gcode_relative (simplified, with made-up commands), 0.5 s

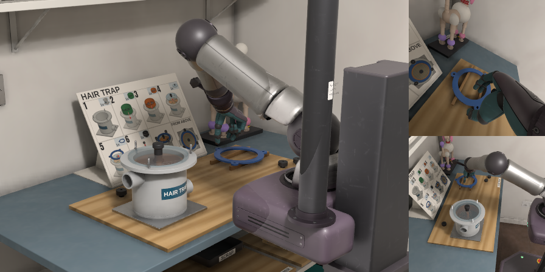R 621 -276 109, 22 3 -98, 10 -100 0, 46, tips 15 16 124, 24 77 125, 6 77 125, -10 40 66, -21 39 60. Base. Camera -712 1014 685, 71 -64 -29, -67 -74 0

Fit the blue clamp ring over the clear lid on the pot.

G91 G1 X20.1 Y-56.1 Z-35.9 A0.4 B4.6 C0.3 S46.6
